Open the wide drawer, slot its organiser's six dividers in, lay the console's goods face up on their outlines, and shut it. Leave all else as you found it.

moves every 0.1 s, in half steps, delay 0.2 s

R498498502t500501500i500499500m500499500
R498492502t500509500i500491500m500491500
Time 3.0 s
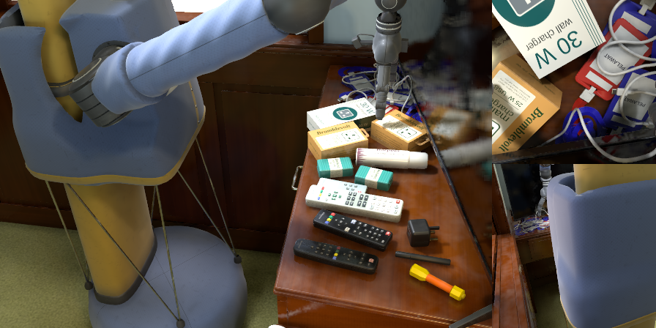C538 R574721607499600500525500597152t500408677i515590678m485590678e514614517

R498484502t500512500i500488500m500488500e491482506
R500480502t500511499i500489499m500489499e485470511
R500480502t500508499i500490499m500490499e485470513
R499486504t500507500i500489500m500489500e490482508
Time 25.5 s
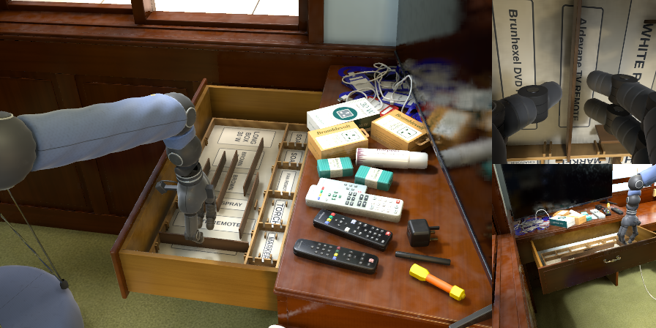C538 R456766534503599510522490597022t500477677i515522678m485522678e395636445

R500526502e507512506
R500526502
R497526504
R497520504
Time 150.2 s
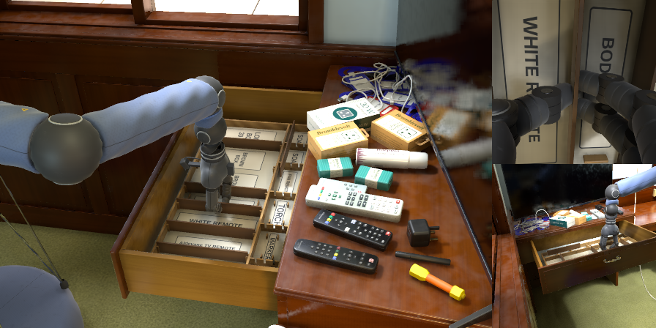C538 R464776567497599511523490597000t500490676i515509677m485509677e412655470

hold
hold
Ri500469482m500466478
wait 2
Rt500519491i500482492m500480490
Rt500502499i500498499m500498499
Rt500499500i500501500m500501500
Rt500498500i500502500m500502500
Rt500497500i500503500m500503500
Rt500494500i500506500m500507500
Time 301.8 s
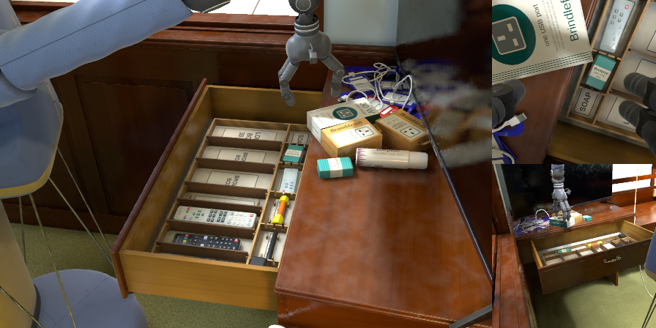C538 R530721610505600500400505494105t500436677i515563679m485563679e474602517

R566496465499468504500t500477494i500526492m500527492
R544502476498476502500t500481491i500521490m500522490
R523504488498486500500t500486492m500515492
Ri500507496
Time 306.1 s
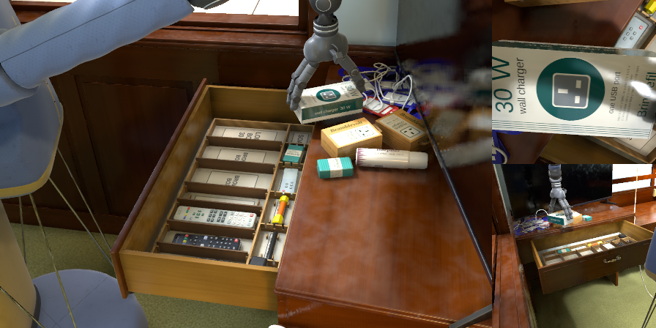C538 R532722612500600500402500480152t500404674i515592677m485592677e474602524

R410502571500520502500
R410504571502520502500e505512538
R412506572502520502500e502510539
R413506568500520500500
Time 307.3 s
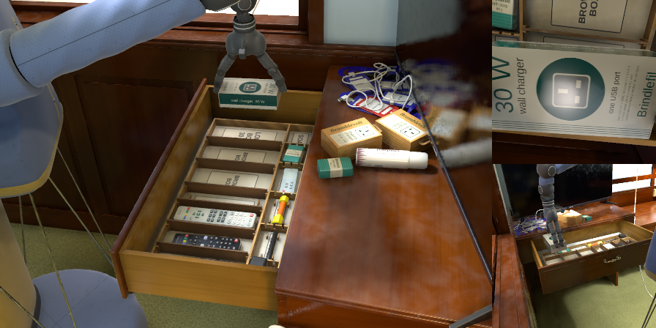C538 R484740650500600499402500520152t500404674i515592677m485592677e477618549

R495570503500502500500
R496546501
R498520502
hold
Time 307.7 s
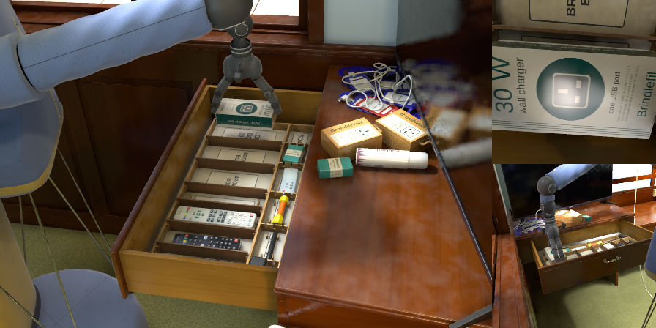C538 R482756652499600499402500522152t500404674i515592677m485592677e479628551

hold
hold
R498498500
Ri500494502
R498498500
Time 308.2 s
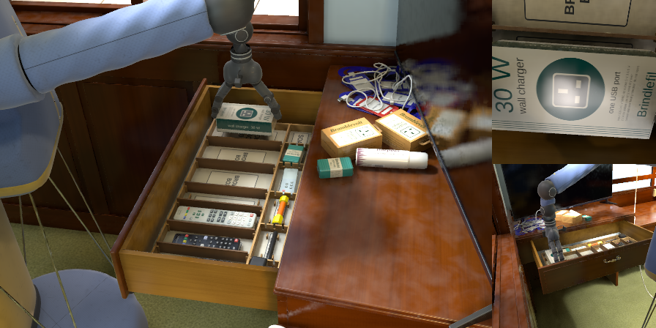C538 R482759652500600500402500522152t500404674i515592677m485592677e480630552

R498498500
hold
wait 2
R499512504502500498500e502508502
R499524504
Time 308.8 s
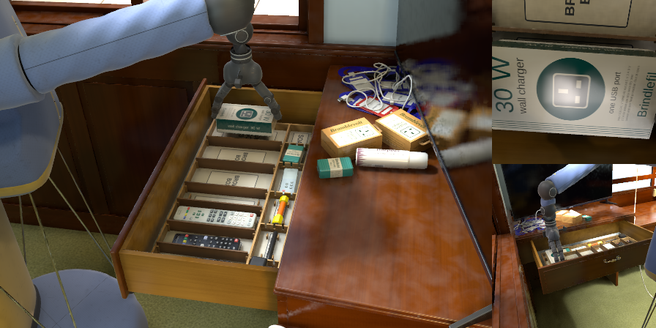C538 R482759651500600500402500522152t500404675i515592677m485592677e480630551

R499534504
R497536504
R498534502
R500526500
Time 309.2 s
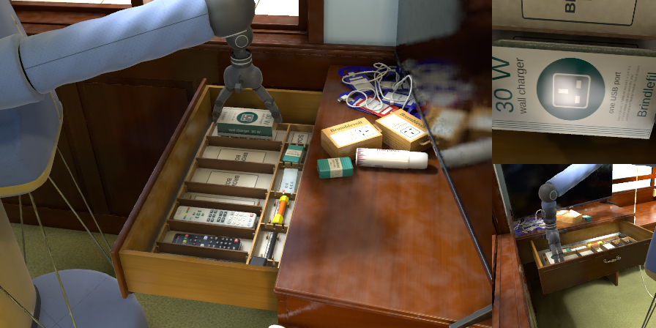C538 R482765652500600501402500522152t500404675i515592677m485592677e480634552

R500518500
R498512502
hold
R498504502
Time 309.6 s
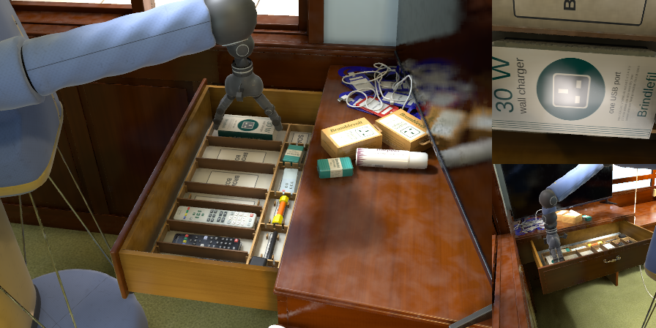C538 R482770652500600501402500522152t500404674i515592677m485592677e481637553

hold
hold
R498498502
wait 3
R498498502
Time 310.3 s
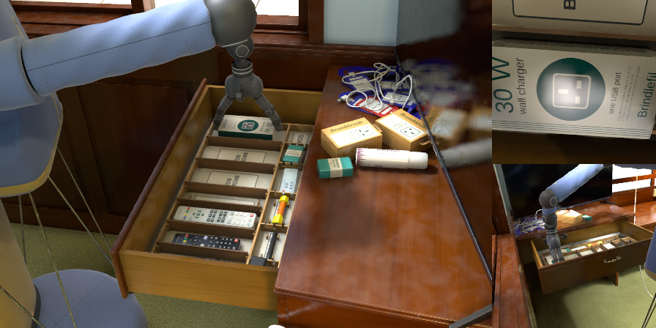C538 R482770652500600501402500522152t500404675i515593677m485592677e481637553

hold
hold
hold
R498498502
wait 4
R498500500t500505502i500496502m500496502
R498502500t500501500i500499500m500499500
R498504500t500499499i500501499m500501499
Rt500498498i500503498m500503498
Rt500498499
hold
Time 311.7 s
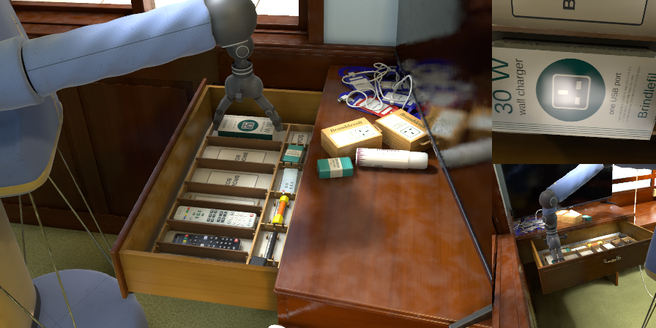C538 R482771652500600501402500522152t500402673i515594675m485594676e481638553

R498498502i500499500m500500501
Ri500500501m500500501
Rm500500501
Ri500501500m500500499
R498492502
R498478502t500501500
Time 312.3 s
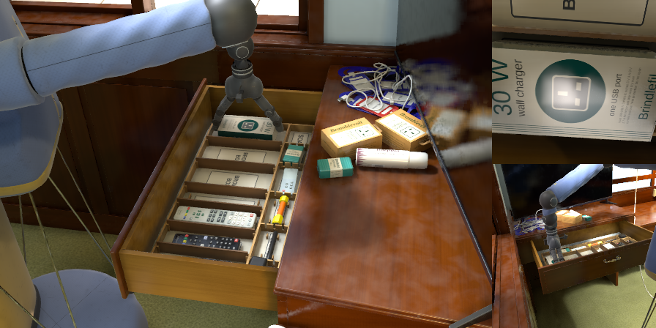C538 R482771652500600501402500522152t500401672i515596675m485596676e481638553

R498468502t500501501
R498464500m500501500
R498456500
R500442502500498500500
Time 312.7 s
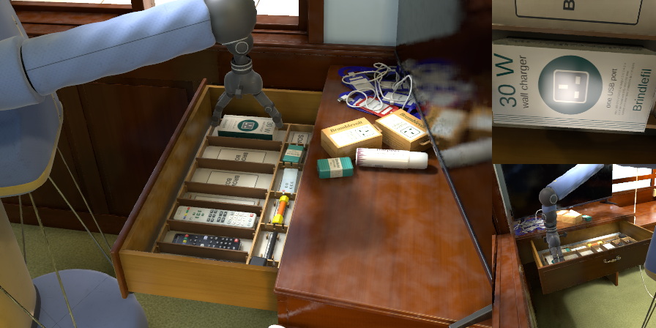C538 R482767652500600501402500522152t500402673i515596675m485596674e480636552

R498424502
R496406501e489440492
R503394496498496500500t500509503i500492503m500492503e486430487
R513396484498492500500t500513503i500488503m500488503e486432477
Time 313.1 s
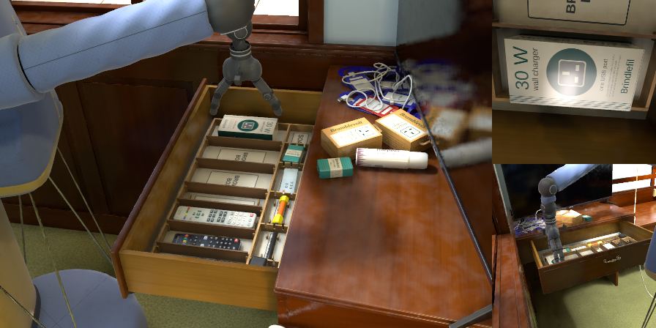C538 R482754652500600501402500521152t500402673i515596675m485597675e480629550

R529408467500488502500m500489503e490442461
R547428448500484502500t500504501i500493501m500492501
R562450435500480500500t500499500
R570470427498478500500t500499500
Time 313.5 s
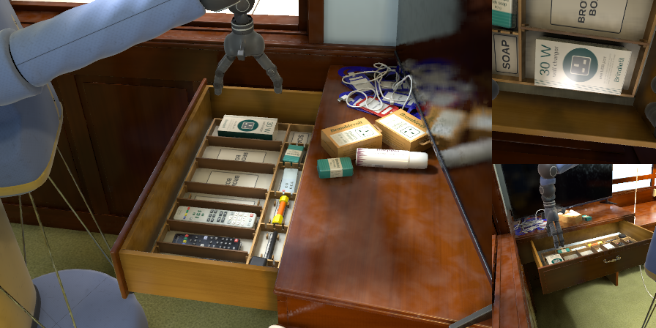C538 R486734647500600501401500514148t500414676i515585678m485586678e477614544

R572480425498478500500t500500501i500498501m500498501
R572484425498478500500t500505501i500496501m500496501
R573482423500478500500t500501500i500499500m500499500
R571482423500478500500t500504501i500498501m500498501e494482450
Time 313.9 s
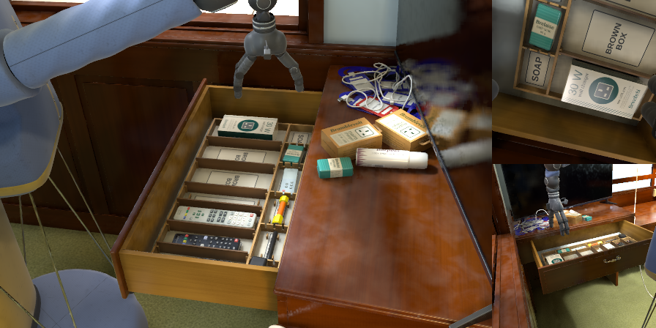C538 R501728632500600501400500499146t500413677i515582678m485582678e476608531

R571482423498478498500t500500499i500502499m500503499
R572482425498478498500
R572482425498478498500
R573484423498478500500m500501500
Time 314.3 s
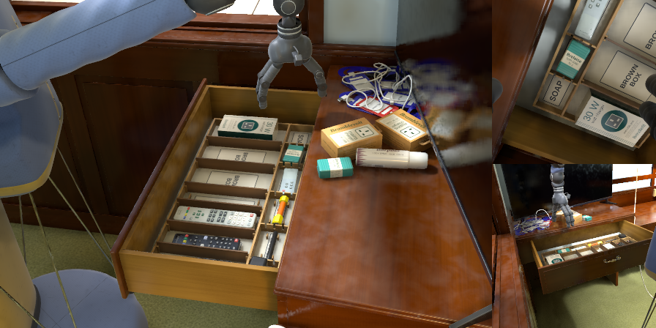C538 R517725615500600501402500482142t500417677i515581679m485581678e475604520

R571482423498478500500
R571482423500478498500
R570482425500478498500e494490478
R567482430498480498500
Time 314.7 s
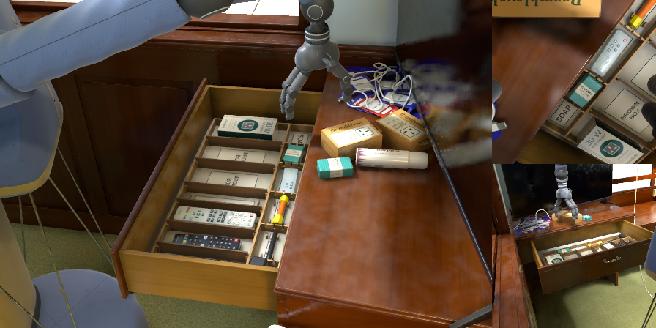C538 R534722597500600501407500464144t500416677i515582678m485583678e473601510

R557486442498482498500
R537496461498486498500
R519502479498490498500
hold
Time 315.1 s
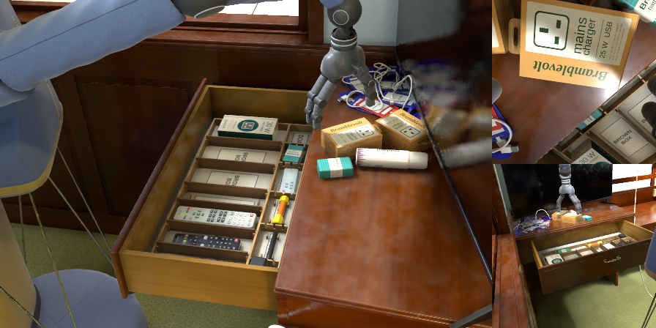C538 R546720585500600501412500453144t500416677i515582678m485583678e472600507

hold
hold
R498496502
hold
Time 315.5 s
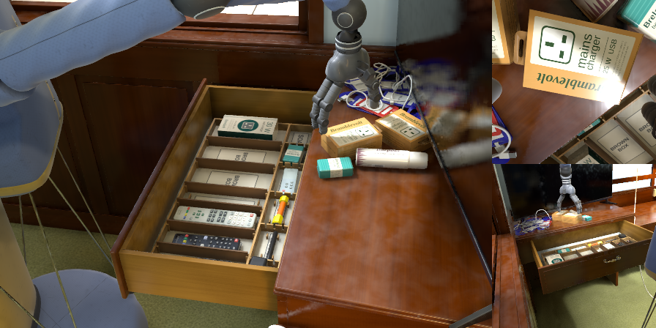C538 R547721584501600501413501451144t500416677i515582678m485583678e472600507

R498496502
R497496504
hold
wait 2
R496512501500502502500t500502500i500499500m500499500
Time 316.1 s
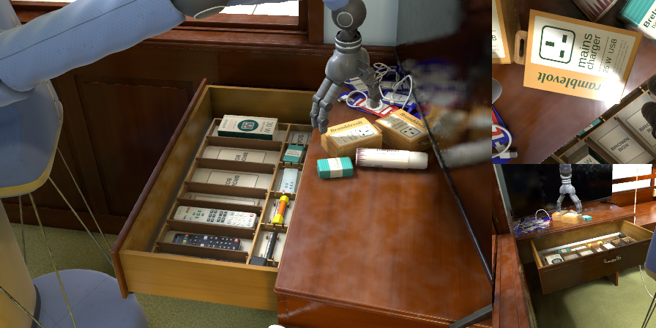C538 R547720584501600501413501451144t500416677i515582678m485583678e472599507

R496530501t500505501i500496501m500496501
R495542503t500502500i500499500m500499500
R495542503t500504501i500496501m500497501
R498538502t500499500i500499500m500499500
R498532502t500501500i500498500m500498500
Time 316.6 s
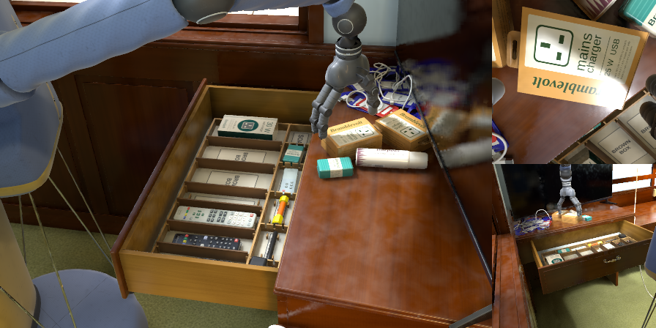C538 R547726584500600500413500452138t500420677i515580678m485581678e474603507

R498518502t500505501i500496501m500495501
Rt500501500i500499500m500501500
R498496502t500498499i500502499m500501499
Rt500501499i500498499m500498499
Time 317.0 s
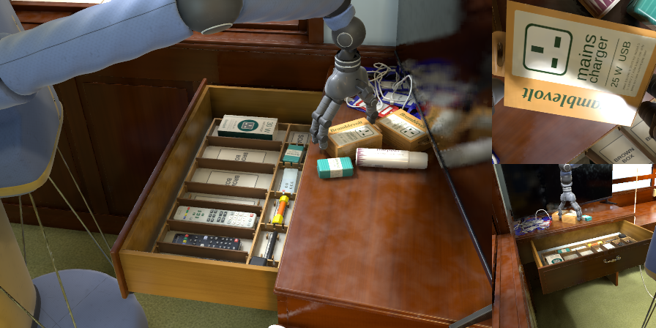C538 R547733584500600500413500451134t500421677i515578679m485578679e475607507

Rt500503499i500497499
Rt500504500i500495500m500496500
Rt500504500i500495500m500495500
Ri500495500m500495500
Ri500499500m500495500
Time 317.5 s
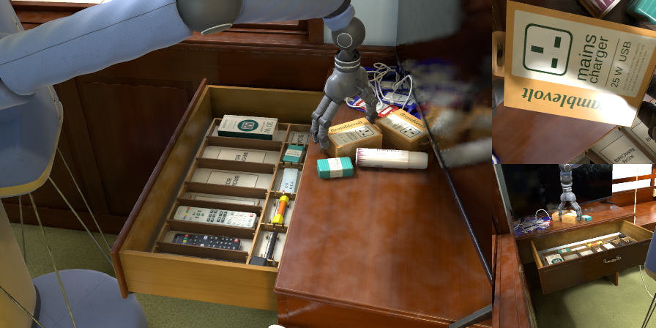C538 R547733584500600500413500452125t500426677i515573678m485573678e475607507

Rt500497500m500495500
Rm500495500
Rm500495500
Rm500495500
Rt500505501i500497501m500498501
Rt500510501i500494501m500496501
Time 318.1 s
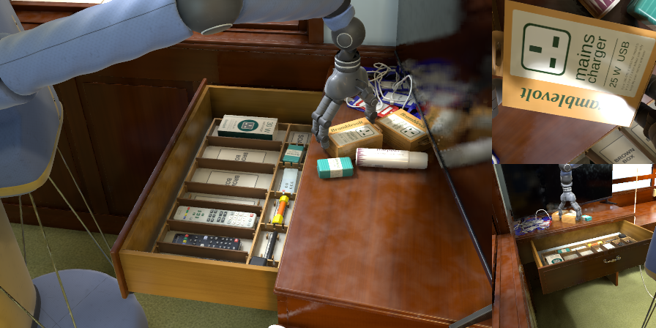C538 R547733584500600500413500452124t500423677i515573678m485567678e475607507

Rt500513501i500492501m500494501
Rt500510501m500492501
Rt500510501i500491501m500491501
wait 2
R498482502
R496466501500502500500
R491448506500504500500
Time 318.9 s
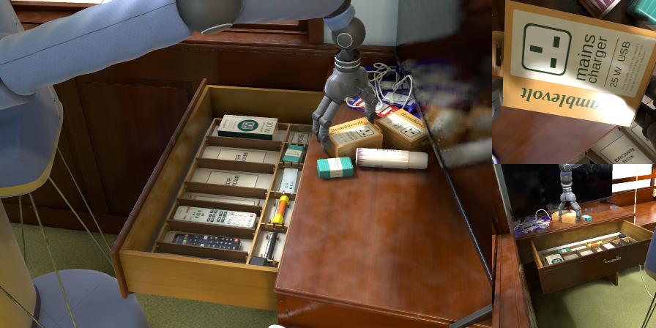C538 R547733584500600500413500452120t500426677i515571678m485567678e475607507

R481444514500508500500
R452462533500514500500e493480507
R424484552500518502500
R405498564500520502500
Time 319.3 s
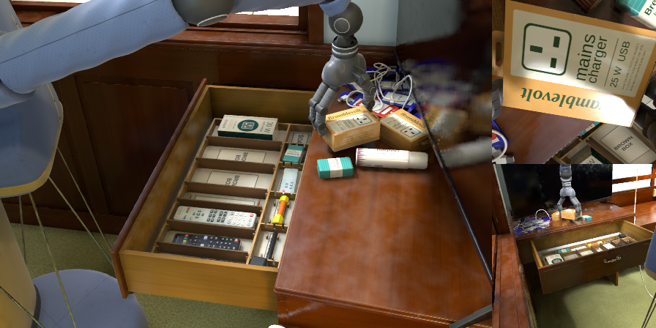C538 R544723586500600501411500455120t500426677i515571678m485567678e473603506

R403502566500522500500
R403504564500522502500
R405502564500522502500
R405500566500520502500e505504527
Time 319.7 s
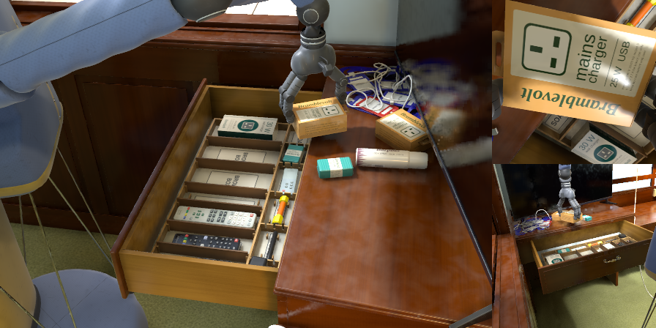C538 R523723600500600500404500471120t500426677i515571678m485567678e473601507

R405500566500520502500e506504532
R403500566500522502500e507508534
R405504564500522502500e509514535
R406514562500522502500e510518541
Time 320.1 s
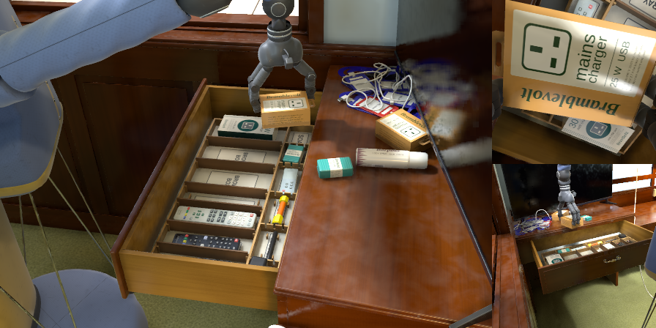C538 R506723611500600500401500484120t500426677i515571678m485567678e473601511

R408524561500520502500e512524543
R415544558500518500500e515536546
R426560552500516500500e519550549
R441580539500514502500e522562543
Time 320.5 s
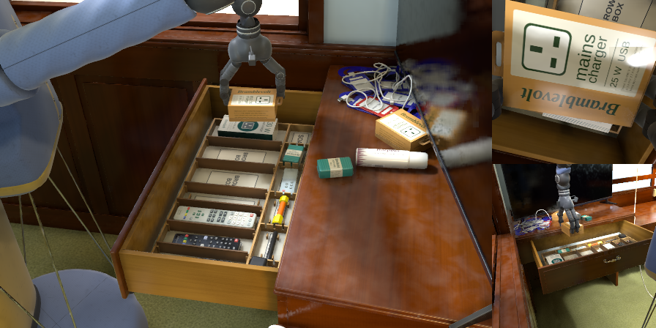C538 R485729625500600500400500502120t500426677i515571678m485567678e476606523

R458594528502512502500e521570535
R474600517
R484594509500504500500
R493570505
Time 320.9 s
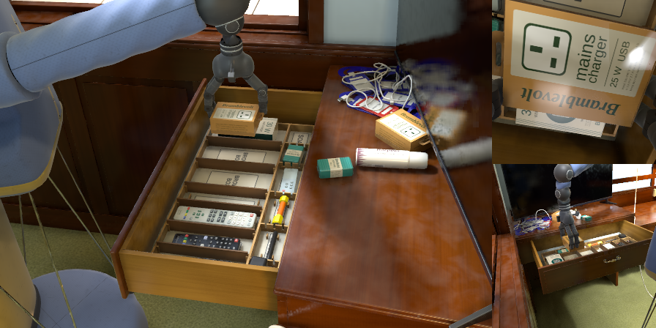C538 R476745631499600500400499510120t500426677i515571678m485567678e479615530

R496548501
R498522502
hold
hold
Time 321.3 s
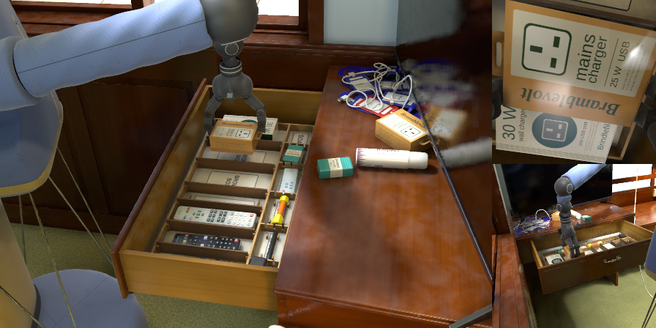C538 R475759632499600500401499511120t500426677i515571678m485567678e482627533

hold
R502512500
R506526501500498498500
R504536501e504522503
R500536500e503520505
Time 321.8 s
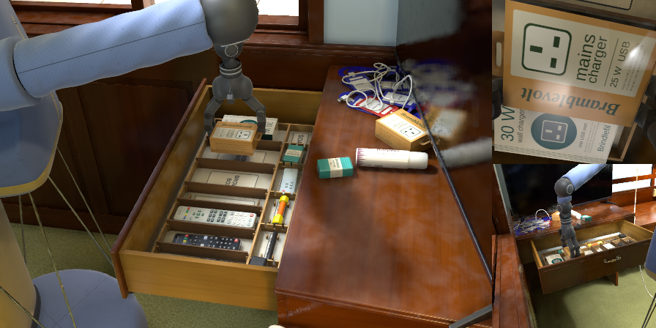C538 R475760632500600500401500511120t500426677i515571678m485567678e482628534

R498534500500500500500
R500528502
R500522502
R498514500
